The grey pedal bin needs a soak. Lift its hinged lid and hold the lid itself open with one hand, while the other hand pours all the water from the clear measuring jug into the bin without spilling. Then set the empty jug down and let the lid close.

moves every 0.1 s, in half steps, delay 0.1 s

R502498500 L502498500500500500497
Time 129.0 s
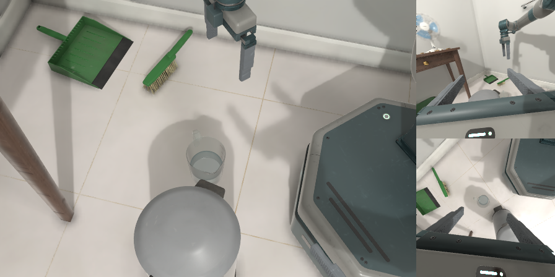C561 R504728421500600500550500414128e518658505 L522709297449507586586503550128e623744273

R494506499500496502500 L502502504498500502500
R484520499500490504500 L501506508496500502492
R466544497501482508500 L500514518489500505500
R448570495503472514500 L499524530483502507493
R440590499505464516500 L501530538479502510500
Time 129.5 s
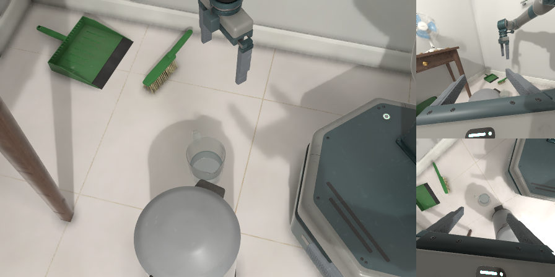C561 R500732421497600500556502417128e518660504 L522711299449510586586506550111e623744274

R440598503506458519500 L500532540477502510493
R445598505510456519500 L500532542477502510500
R451596508512456519500 L500534540477502510493
R459594508512458517500 L500534542477502510500
R465592513515458515500 L500534540475502510494
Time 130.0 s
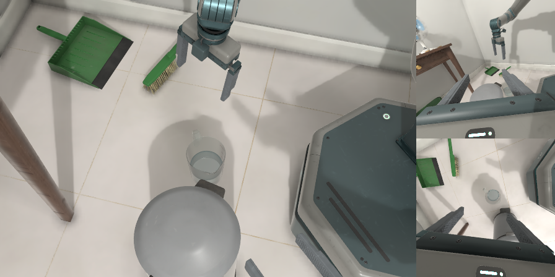C561 R488753422485599503577514438128e518673501 L521718308450520584586520547097e625745277

R471588513517458516500 L500534542475502512500
R477586514517458514500 L500534540475502512493e506510523
R483582512517458514500 L500534542477502510500
R487578513519458512500 L498532540477502510493
R491574513519458512500 L498532542477502510500
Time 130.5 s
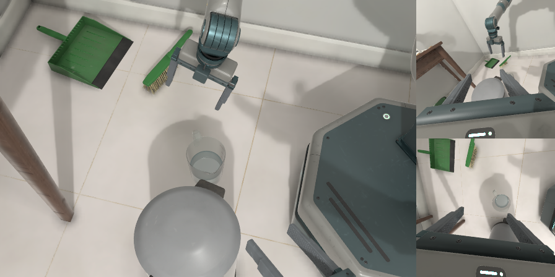C561 R483772424474596509590527466128e520684498 L521726317449531580585534541077e627747281

R495572512521458512500 L498532540477502510493
R499570512521458510500 L500534542477502512500
R503568512521458510500 L500534540475502510493
R505564511519458508500 L500534540475500510500
R509562509521458508500 L498532540475500510497
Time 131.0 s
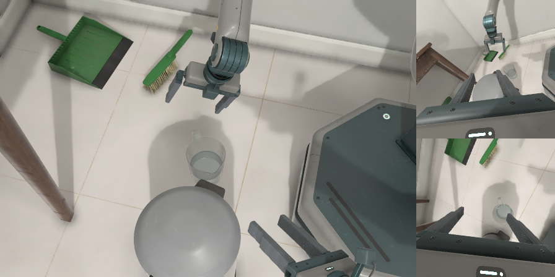C561 R482787427464592514593536500128e522693495 L520733326447540575582547532063e628749285

R512560505521458508500 L498532540477502512500
R514558505521460508500 L498532540477502512500
R518556504522460506500 L498532540477502510500
R520552504522460506500 L498532540477502510500
R522550500522458506500 L498532540475502510500
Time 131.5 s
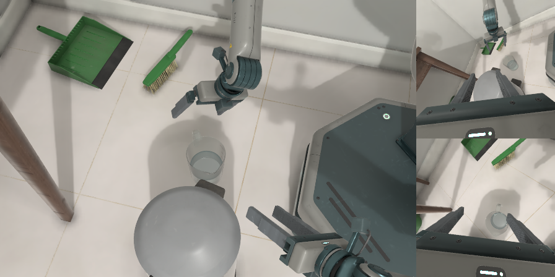C561 R485801429455588516585538536128e525702492 L520741335444549567578559521060e630750291

R524548498522458506500 L498532540475502510500
R526548496522458506500 L498532540477502510500
R529546495522460506500 L498532540477502510500
R529544495522460506500 L499532538477502512500
R531542493522460504500 L499530538477502512500
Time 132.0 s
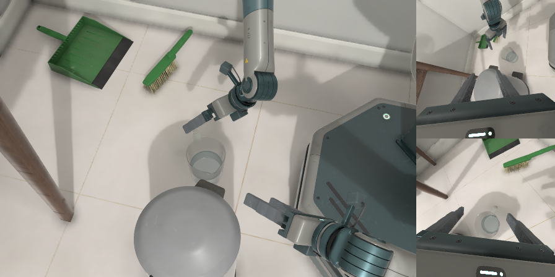C561 R489811428447584514570534563128e528707490 L519748343442555560574566510060e632752295

R533540491522458504500 L499532538477500512500
R537538489522458504500 L498530540475500510500
R539536488522458506500 L498530540475500510500
R539536486522458506500 L498530540475502510500
R542534484522458506500 L499532538477502510500
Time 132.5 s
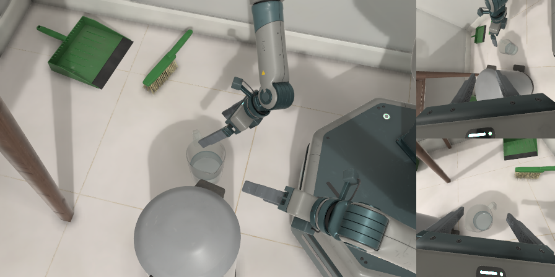C561 R496819426441580510547524585128e531713486 L518754351438560550569573497060e634753302

R544532482522458504500 L499530538477502510500
R546532480520458504500 L498530540477502510500
R548530478520458506500 L498530540477502510500
R550530478520458506500e512526479 L496530540475502512500
R553528475520458506500e512526477 L496530540475502512500
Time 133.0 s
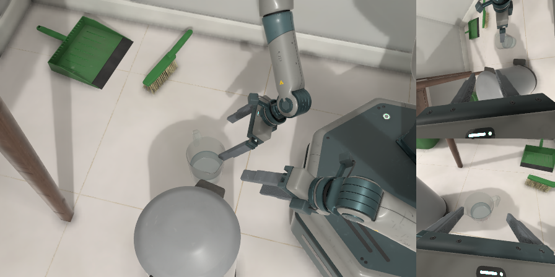C561 R506827422436576503517511598128e534719483 L518761359434563540563576484060e636754310

R546522478518464506500e510522479 L499526534479502510500
R538516481514472505500 L500520526483500507500
R525510490510482503500 L501510516489500505500
R513504493
hold
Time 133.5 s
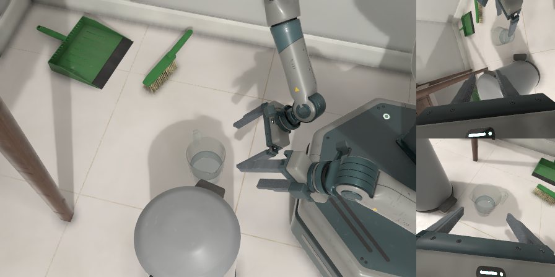C561 R513831418433574497495500600128e537723479 L517766365431564532558577473060e638754316

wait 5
R502496500
hold
hold
hold
R496504500 L498506498503500506496
R490510499 L494516495507500513488
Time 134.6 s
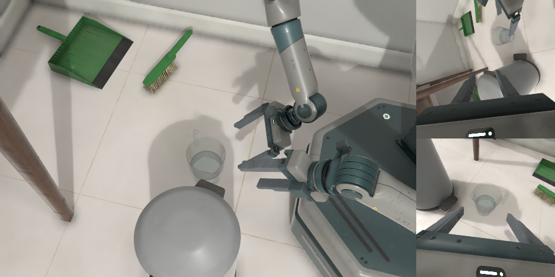C561 R514831418433574497495500600128e537724479 L517766365430564532558577473060e638754317

R482522498 L487534493512500525500
R476530498 L481548490517500536496
R470536497 L477558488520500544500
R468538497 L479560486522500546500
R468538497 L479560484522500546500
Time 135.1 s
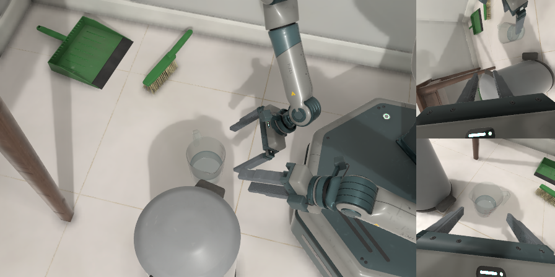C561 R510836418433574497495500600128e537725476 L514774364421548537544588480044e646754311

R470538497 L482558482520498546500
R474532498 L486548483517498538500
R482522498 L491536485513500529500
R490512499 L495518491509500517500
L498508496
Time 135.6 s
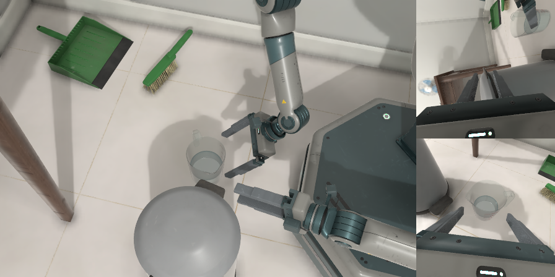C561 R504843417433574497495500600128e536728472 L510785362411518541516598493044e645753301

hold
hold
hold
R494502499 L492498503502500504497
R488508499 L481498508503500508500
R476522498 L462498519505500514495
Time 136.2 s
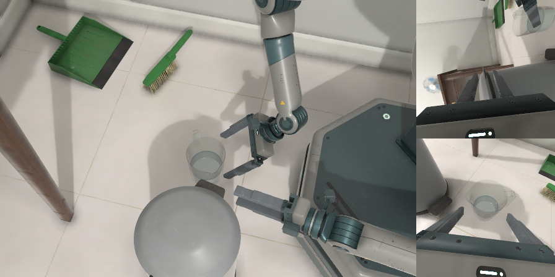C561 R503844417433574497495500600128e536728471 L509786361410513542512599495041e644753299

R466534497 L445498525507500517490
R456544496 L439496531509500517500
R452550498 L437496528507500513500
R452552498 L443498527503500508500
R456550498 L450498524502500504497
